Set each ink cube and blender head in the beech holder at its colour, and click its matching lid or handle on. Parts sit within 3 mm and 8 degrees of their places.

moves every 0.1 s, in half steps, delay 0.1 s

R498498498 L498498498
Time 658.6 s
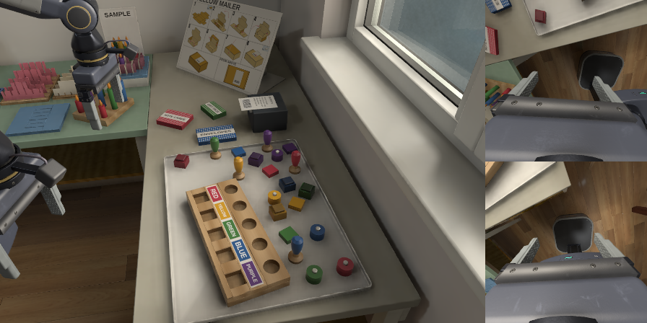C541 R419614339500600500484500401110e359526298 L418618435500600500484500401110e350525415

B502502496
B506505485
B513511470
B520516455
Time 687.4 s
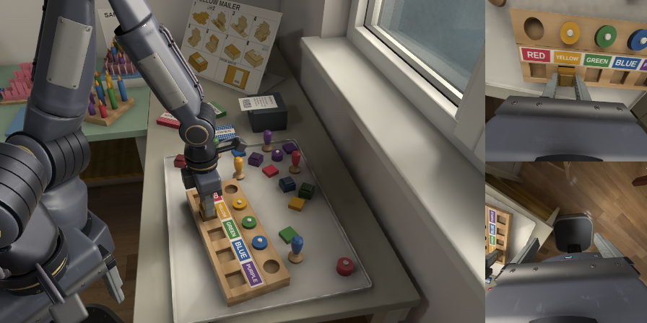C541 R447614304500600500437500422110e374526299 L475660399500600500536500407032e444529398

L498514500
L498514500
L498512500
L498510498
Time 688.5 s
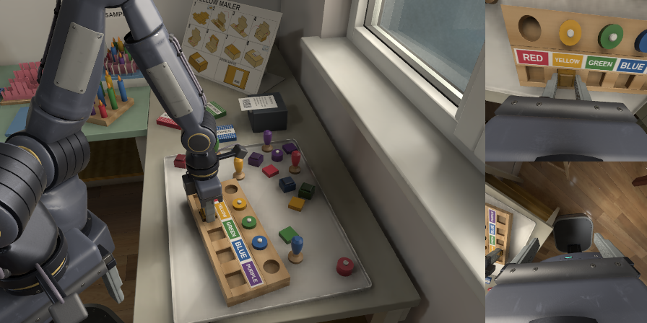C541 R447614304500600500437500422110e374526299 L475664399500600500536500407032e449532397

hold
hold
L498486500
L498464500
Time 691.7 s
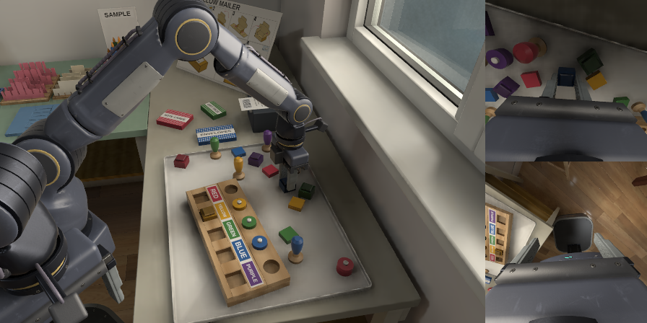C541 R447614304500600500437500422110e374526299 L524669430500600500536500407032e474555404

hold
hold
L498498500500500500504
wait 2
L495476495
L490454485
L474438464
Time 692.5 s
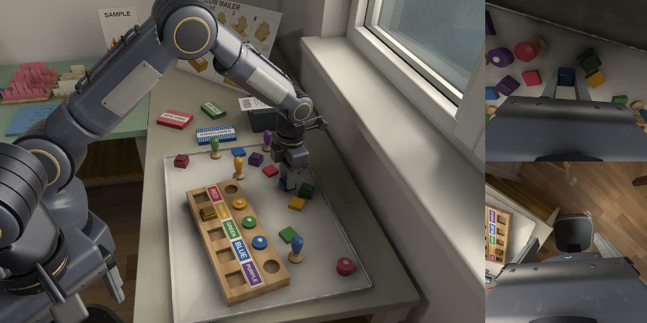C541 R447614304500600500437500422110e374526299 L524666429500600500536500407032e473555404

L458438440
L449448419
L441464412
L441478410
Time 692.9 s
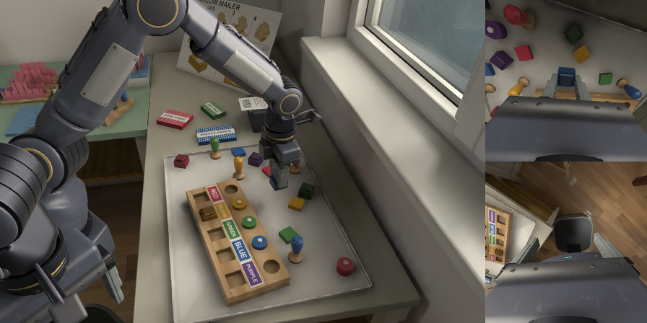C541 R447614304500600500437500422110e374526299 L516655416501600500536500407032e463543399

L441484410
L438488407
L439492409
L438494407
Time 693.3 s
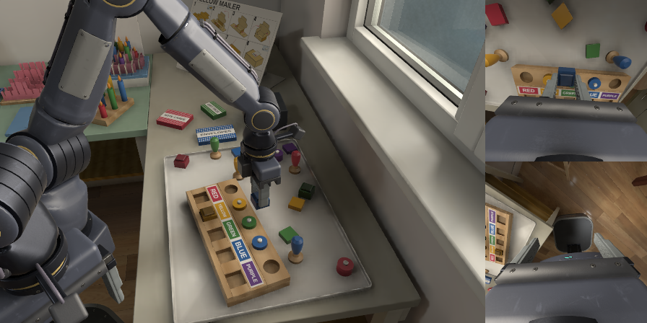C541 R447614304500600500437500422110e374526299 L504652397500600500536500407032e454534394

L441496410
L441500412500498500500
L444506418
L455516434
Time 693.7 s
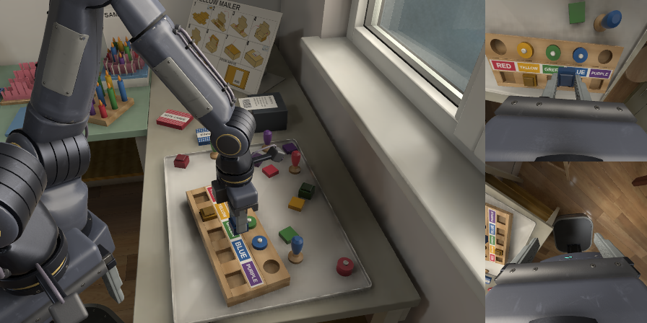C541 R447614304500600500437500422110e374526299 L492652379500600500537500407032e448530390

L468526454
L482528477
L490526489
hold
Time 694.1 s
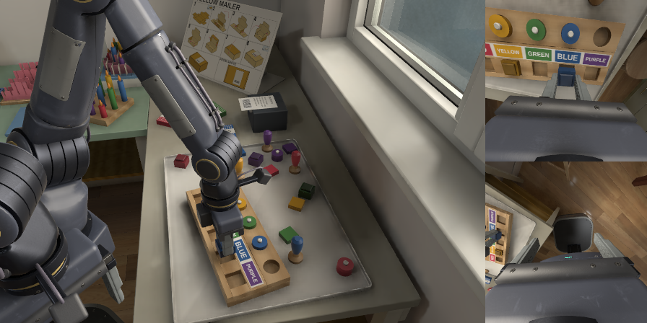C541 R447614304500600500437500422110e374526299 L487658371500600500537500407032e449531384

L498504500
hold
hold
L498502500500502500500
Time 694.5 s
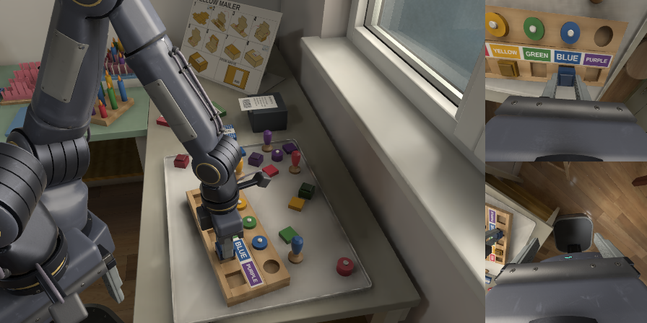C541 R447614304500600500437500422110e374526299 L487659371500600500537500407032e451532383

L498508500
L500512500
L500512500
L498514500
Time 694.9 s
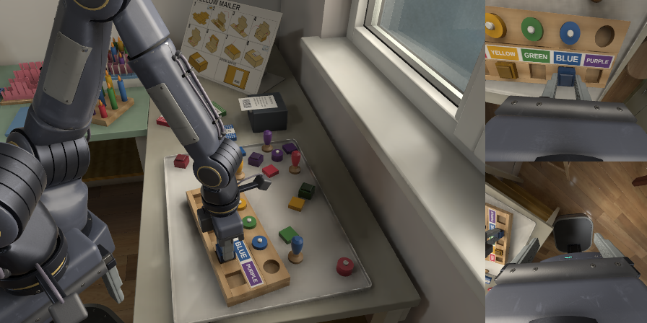C541 R447614304500600500437500422110e374526299 L487661371500600500536500407032e452532383

L496514501
L498518500
L500516500
L500504500
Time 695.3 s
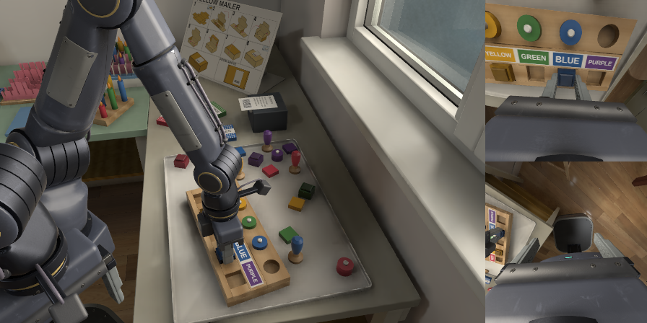C541 R447614304500600500437500422110e374526299 L487664371500600500536500407032e455534381

hold
hold
hold
L498498500
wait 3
L498498500500500500512
hold
hold
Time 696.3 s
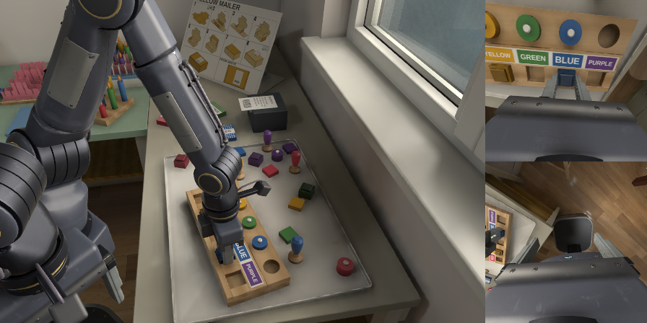C541 R447614304500600500437500422110e374526299 L487664371500600500536500407032e455534381

hold
hold
hold
L498490500
L498470500
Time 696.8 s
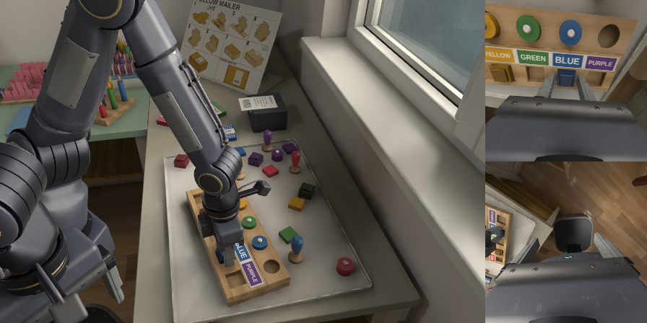C541 R447614304500600500437500422110e374526299 L487664371500600500536500407044e455534381

L510450498
L536442496500504500500
L564446494500506500500
L588462492500508500500
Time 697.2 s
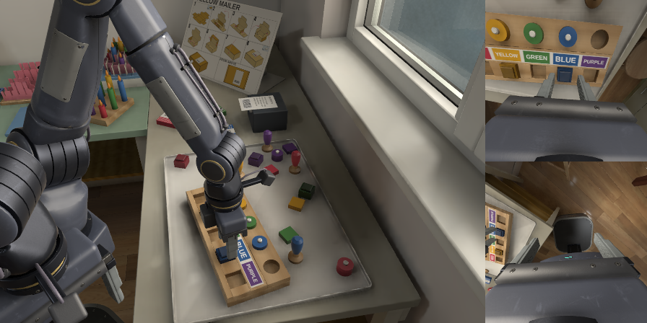C541 R447614304500600500437500422110e374526299 L490656370500600500536500407044e450531384

L602480492500508500500
L608492493500508500500
L610496492500510498500
L608498491500510498500
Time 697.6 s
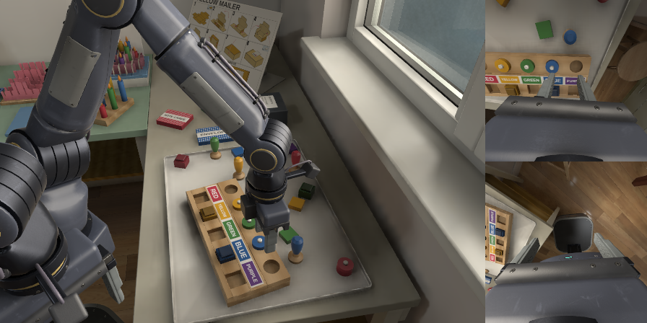C541 R447614304500600500437500422110e374526299 L510651369499600500530500405044e457536382

L608498491500508498500
L608500491500508498500
L600502492500508498500
L590506494500508498500
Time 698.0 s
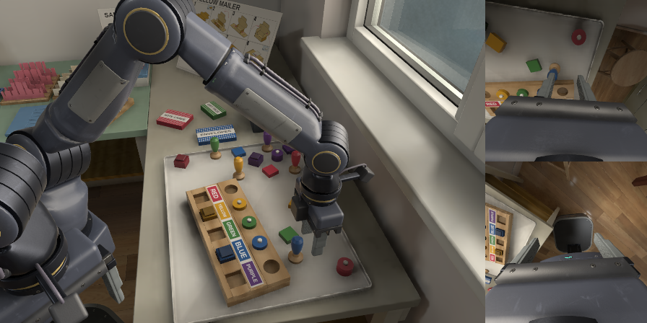C541 R447614304500600500437500422110e374526299 L533651367500600500524500403044e470547378

L570508495500506498500
L542512497
L520512497
L506508499
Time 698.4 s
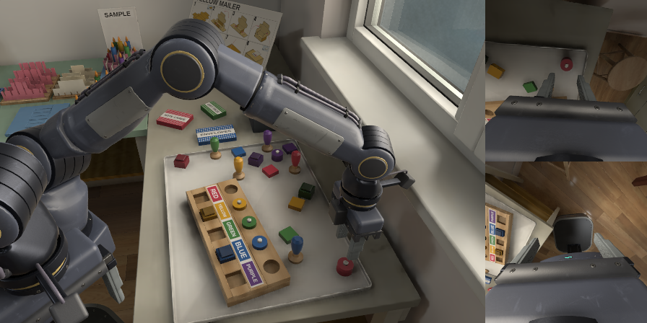C541 R447614304500600500437500422110e374526299 L548653366500600500520500402044e479558375

hold
hold
hold
L498518500
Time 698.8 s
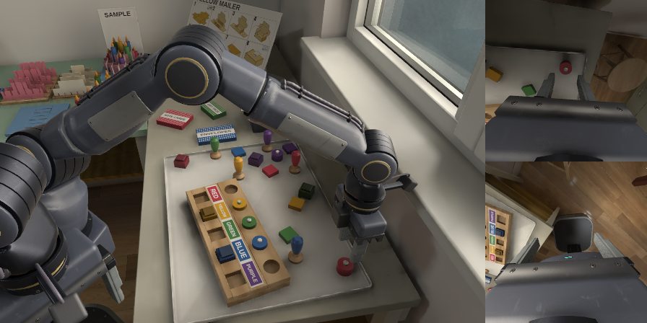C541 R447614304500600500437500422110e374526299 L549655366500600500520500402044e480560375

L498542500
L496556501
L496552501
L496540501
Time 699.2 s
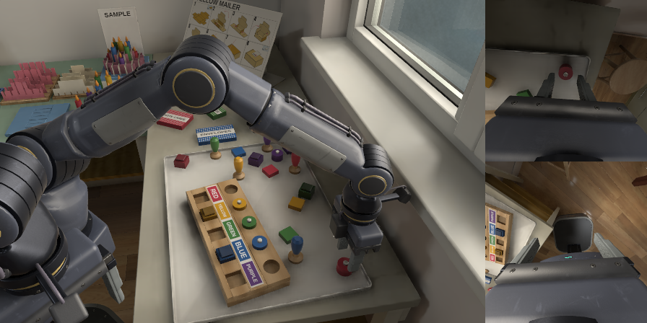C541 R447614304500600500437500422110e374526299 L549663366500600500520500402044e482563375

L498526498502500500483
L498512498
hold
L498498500
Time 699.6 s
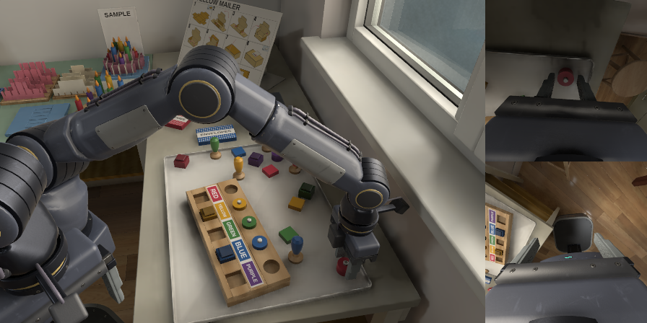C541 R447614304500600500437500422110e374526299 L549669366500600501520501402044e484567374

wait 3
L498498500500500500493
L498498500500500500504
hold
hold
L492474503
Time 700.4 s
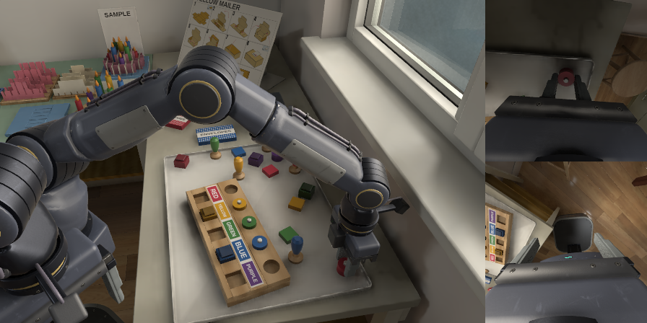C541 R447614304500600500437500422110e374526299 L549669366500600500520501402032e484567374

L485452510
L464436530
L443438550
L427446564
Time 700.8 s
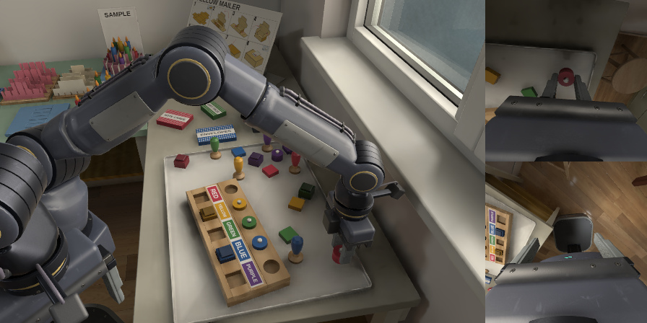C541 R447614304500600500437500422110e374526299 L545660370500600501520500402032e480560376

L420462570
L418476572
L417482574
L415484574500500500500
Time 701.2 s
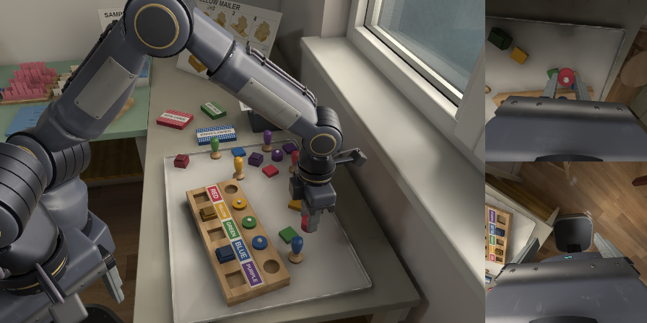C541 R447614304500600500437500422110e374526299 L529653385500600500520500402032e469546385

L416488572
L416492572
L415496574
L415496574
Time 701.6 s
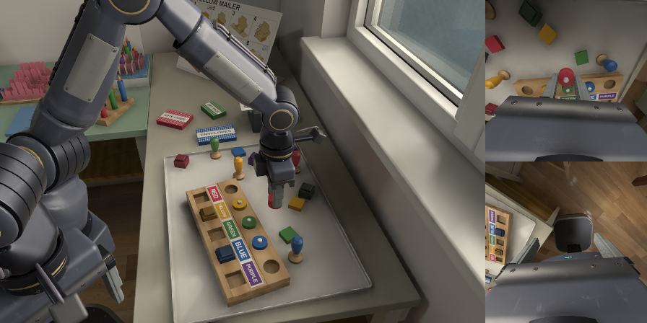C541 R447614304500600500437500422110e374526299 L512651400501600500520500402032e458537394

L417498574
L420502570
L425508565
L441520550
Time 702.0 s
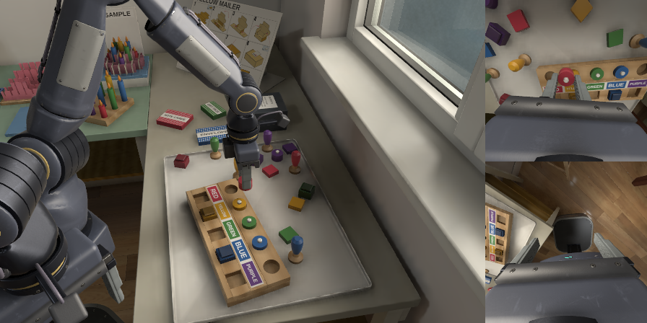C541 R447614304500600500437500422110e374526299 L495651414500600500520500402032e448532400

L457532537
L477534520
L491524508
L498512500
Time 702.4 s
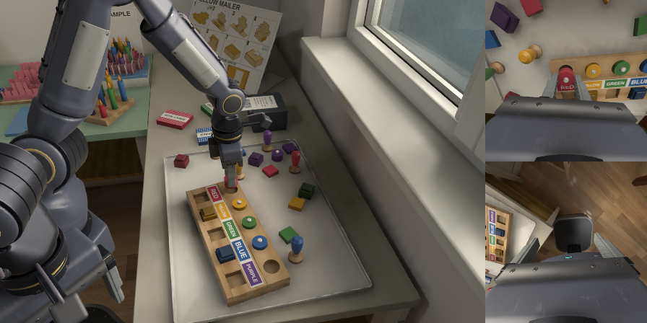C541 R447614304500600500437500422110e374526299 L488658421500600500520500402032e448533403

L498504498
hold
hold
L498500500
L498506500
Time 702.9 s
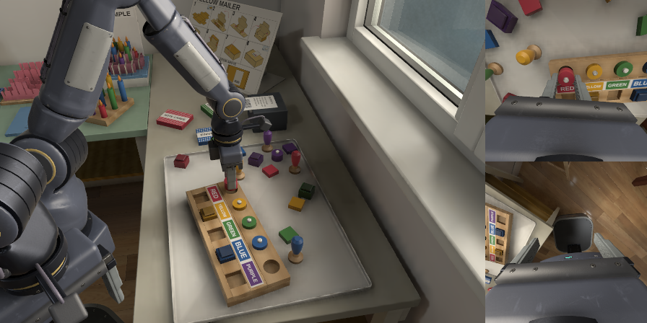C541 R447614304500600500437500422110e374526299 L488659421500600500520500402032e449534403

L498510498
L498512498
L498514498
L498516500
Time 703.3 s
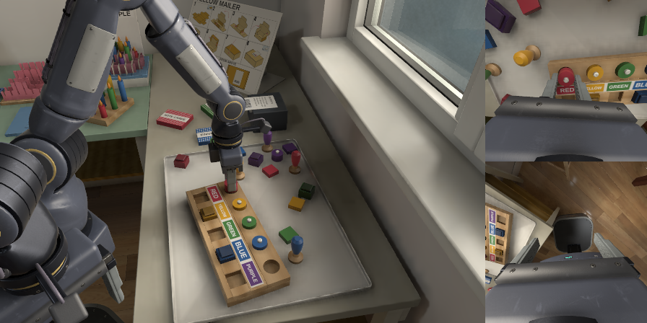C541 R447614304500600500437500422110e374526299 L488661421500600500520500402032e451535403

L498516498
L498510500
L498504498
hold
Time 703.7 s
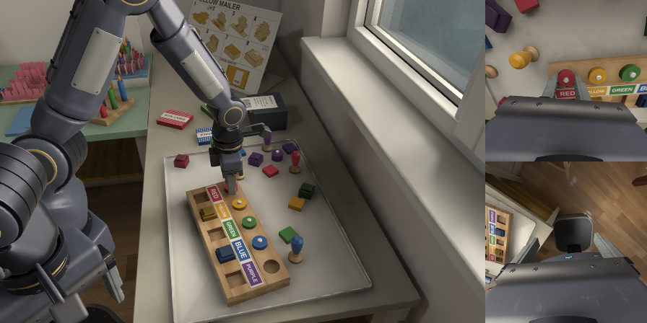C541 R447614304500600500437500422110e374526299 L488664421500600500520500402032e454537404

hold
L498498498500500500512
hold
hold
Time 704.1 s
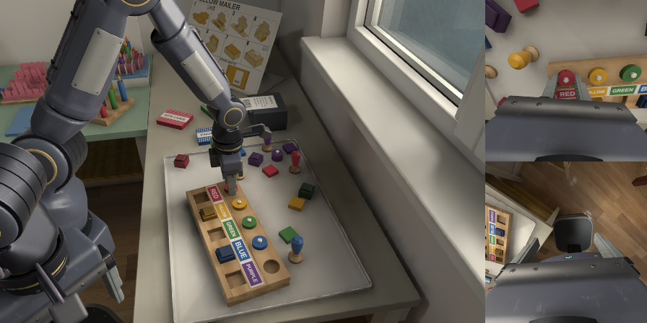C541 R447614304500600500437500422110e374526299 L488664421500600501520501402032e454537404

hold
L498498500
hold
L498494502
L498474502
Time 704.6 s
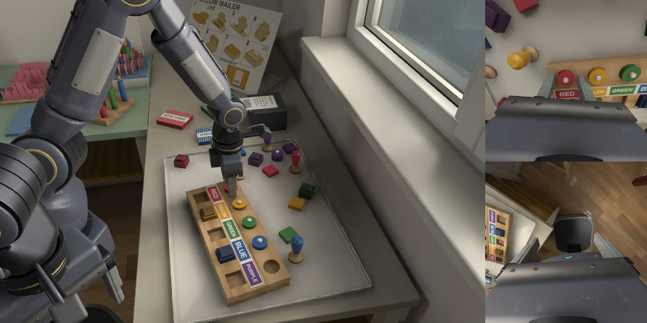C541 R447614304500600500437500422110e374526299 L488664421500600500520500402044e454537404

L503452506500502500500
L518440525500504500500
L536442547500506500500
L552458569500508500500
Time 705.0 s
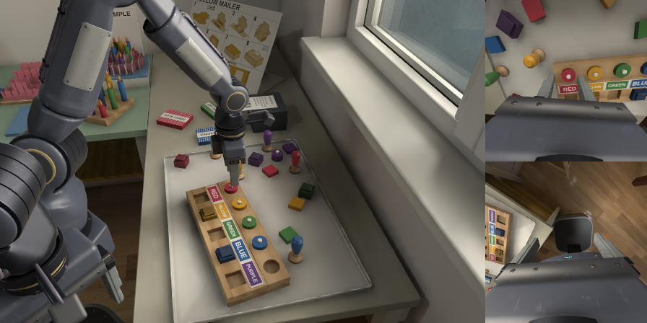C541 R447614304500600500437500422110e374526299 L491655424500600500518500402044e449534403

L561476579500510500500
L566492585500512500500
L566498585500512498500
L564500583500510498500
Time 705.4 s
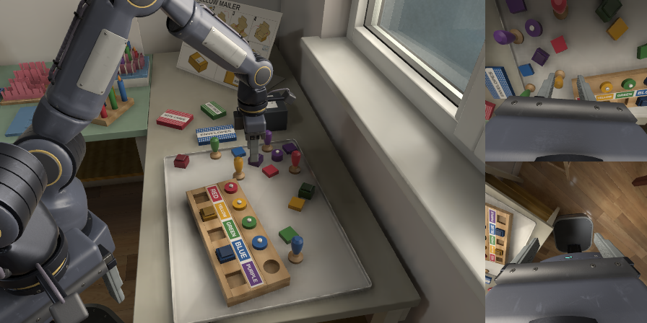C541 R447614304500600500437500422110e374526299 L504651440500600500511500401044e454538407

L564500583500510498500
L556504574500508500500
L546508561502508500500
L531512540
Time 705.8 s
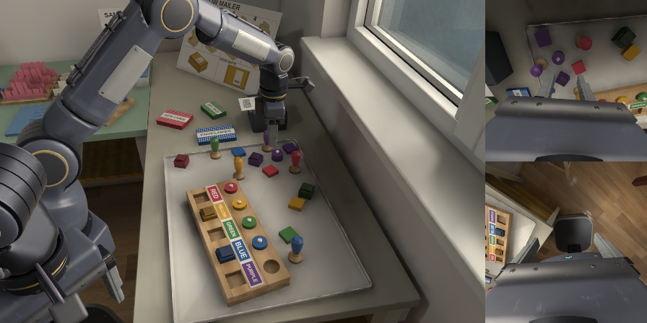C541 R447614304500600500437500422110e374526299 L516652456499600499504499400044e464550413

L516514522
L503510508500500498500
hold
hold
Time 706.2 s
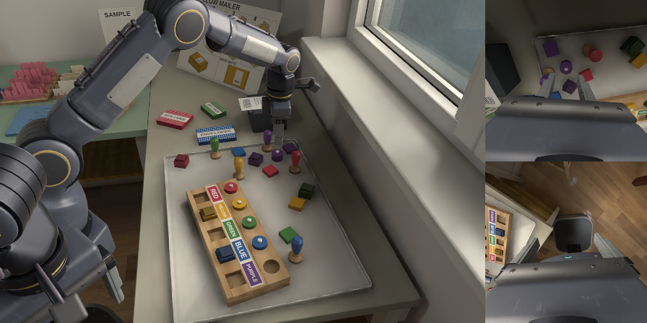C541 R447614304500600500437500422110e374526299 L519655461500600500503500400044e468556417

hold
L500520498
L500542498
L500556498
L498552498
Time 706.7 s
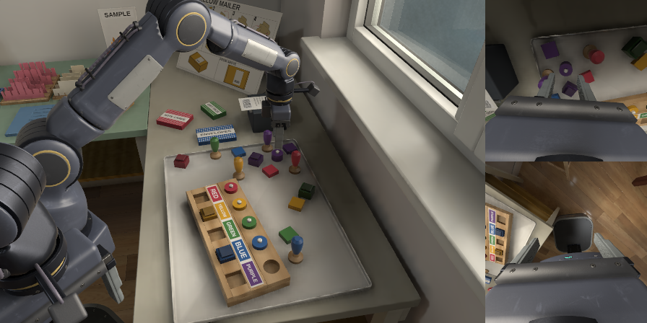C541 R447614304500600500437500422110e374526299 L520659460500600500503500400044e469558417

L498540500
L496528501500500500484
L498512500
L498504500
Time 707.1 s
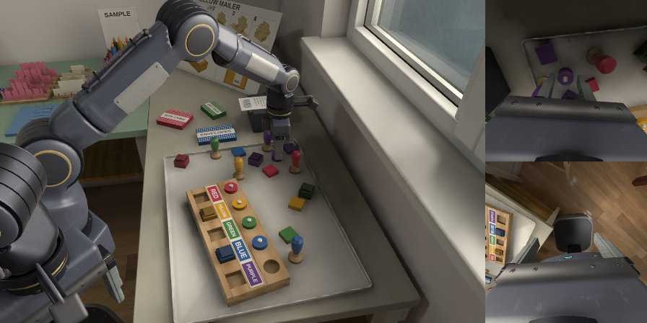C541 R447614304500600500437500422110e374526299 L520668460500600500503500400044e472563419

hold
hold
L496498501500500500493
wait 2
L498498498
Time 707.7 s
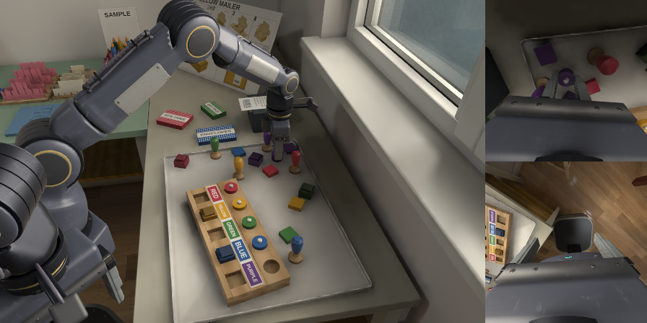C541 R447614304500600500437500422110e374526299 L520669460500600500503500400032e472563419

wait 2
L496478490
L496458476
L493448446
L489456417
